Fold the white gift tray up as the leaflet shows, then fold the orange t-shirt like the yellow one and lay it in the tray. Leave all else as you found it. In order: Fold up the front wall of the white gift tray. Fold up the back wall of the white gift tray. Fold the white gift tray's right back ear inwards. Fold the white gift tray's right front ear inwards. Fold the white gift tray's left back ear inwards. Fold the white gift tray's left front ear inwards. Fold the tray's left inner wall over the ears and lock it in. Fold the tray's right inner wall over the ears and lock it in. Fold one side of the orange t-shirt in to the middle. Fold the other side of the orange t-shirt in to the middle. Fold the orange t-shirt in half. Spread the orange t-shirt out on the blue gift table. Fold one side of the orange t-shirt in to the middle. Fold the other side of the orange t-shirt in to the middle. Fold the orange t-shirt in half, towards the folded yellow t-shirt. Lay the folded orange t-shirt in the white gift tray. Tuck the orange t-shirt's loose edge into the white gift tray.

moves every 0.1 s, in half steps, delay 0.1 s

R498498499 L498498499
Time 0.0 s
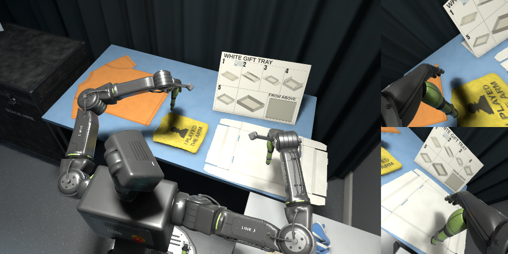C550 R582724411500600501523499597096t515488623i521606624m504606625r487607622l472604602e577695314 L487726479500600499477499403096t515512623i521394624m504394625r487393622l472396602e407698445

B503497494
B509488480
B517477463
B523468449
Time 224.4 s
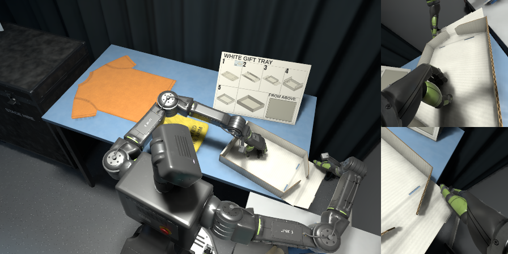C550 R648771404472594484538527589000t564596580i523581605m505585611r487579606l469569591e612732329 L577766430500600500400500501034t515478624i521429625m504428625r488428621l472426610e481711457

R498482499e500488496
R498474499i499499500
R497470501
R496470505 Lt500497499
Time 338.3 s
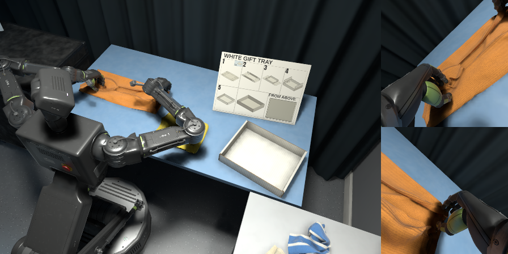C550 R465759525505598518523481595038t515521625i521573626m504573625r488573621l473576609e507728435 L380761534507599512450514414026t515474624i521432626m504432625r487432621l473430609e288709508

R499472506490470502500 L498490486494502504500
R500476509493468501500 L501488489496504503500
R499480511496466500500 L504486491496506503500
R499482513496466500500 L506486492496506503500
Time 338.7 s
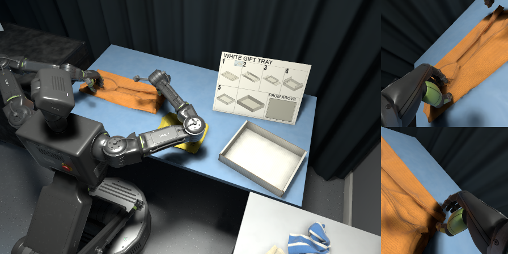C550 R465754526501599511502489599040t515519625i521574626m504574625r488575621l473577609e507725435 L380759530503600506448507415026t515474624i521432626m504432625r487432621l473430609e288707508

R498484514496466500500e495490511 L506486492497506501500e502496501
R498488514497466501500 L506484492497508501500e501490498
R499490513498466499500 L508484493497508501500
R499492513496466498500 L512482493499510502500
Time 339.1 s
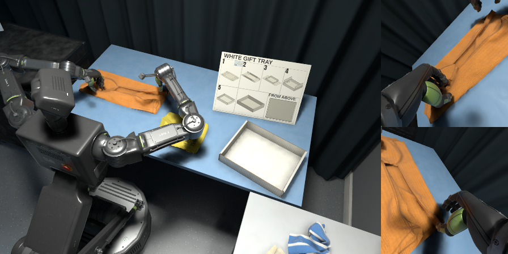C550 R464751529498600507476492597040t515519625i521574626m504574625r488575621l473577609e506723437 L381757528502600503444504417026t515474624i521432626m504432625r487432621l473430609e289705508

R499494513495466497500 L518480491499512502500
R497496512495464497500 L528478487497516501500
R497494512497464496500 L535478486497520501500
R496494514497464496500 L543476485499524502500
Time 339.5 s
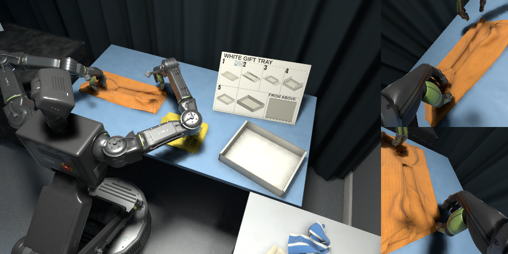C550 R464750532498600503451496587040t515519625i521574626m504574625r488575621l473577609e504724443 L385753526501600501436502423026t515474624i521432626m504432625r487432621l473430609e292703509

R494496513497464496500 L548476483499526502500
R494496513496466498500 L553478481499528502500
R495496511498468499500 L556482480499528502500
R496496509499470497500 L556486480500528500500
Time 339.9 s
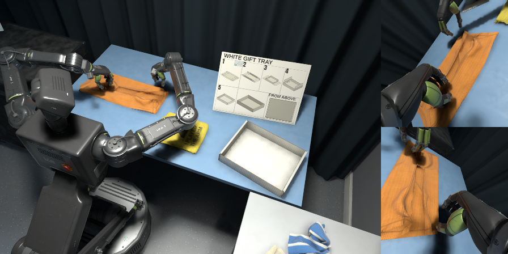C550 R463749535500600501429499571040t515519625i521574626m504574625r488575621l473577609e499724451 L396748523500600500422500437026t515474624i521432626m504432625r487432621l473430609e300700512

R495498506499474497500 L556490480498528499500
R493498506500476500500 L557496478498528499500e547494513
R493498506500476500500 L561498478501528498500
R494500504500478500500 L564500477501528498500
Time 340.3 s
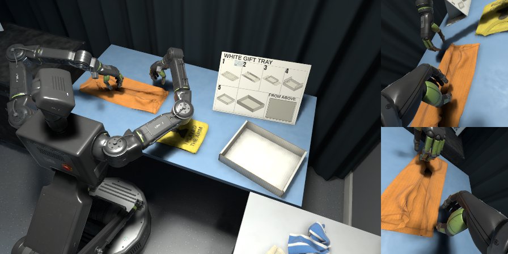C550 R462749537500600500416500554040t515519625i521574626m504574625r488575621l473577609e494724457 L409746519499600499411499455026t515474624i521432626m504432625r487432621l473430609e311699516

R492500503500478500500 L567502474500530500500
R492500503500480500500 L569502475500530500500
R492500503501484498500 L569502475501528498500
R493502501501490498500 L567504474501526498500
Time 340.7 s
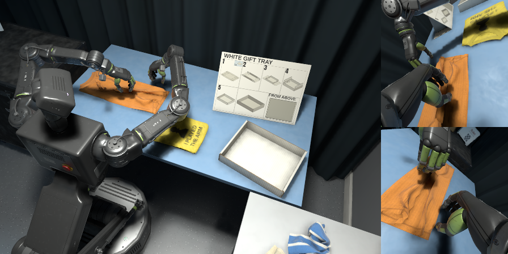C550 R460750538500600500408500539040t515519625i521574626m504574625r488575621l473577609e490723461 L424747514499600500403499476026t515474624i521432626m504432625r487432621l473430609e325700519

R492504503 L566506476500524500500
R493506501500498500500e496496503 L560512480500520500500e537510502
R491508500 L553520481501516498500e556514498
R494504499 L540518486500512500500
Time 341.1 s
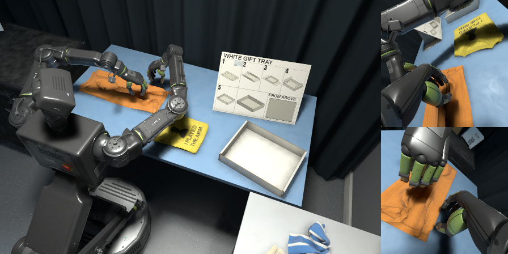C550 R459751539501600500406500535040t515519625i521574626m504574625r488575621l473577609e488723463 L438749509499600500400499494026t515474624i521432626m504432625r487432621l473430609e339702519

R494504499 L525512490
L510504493501502498500
hold
hold
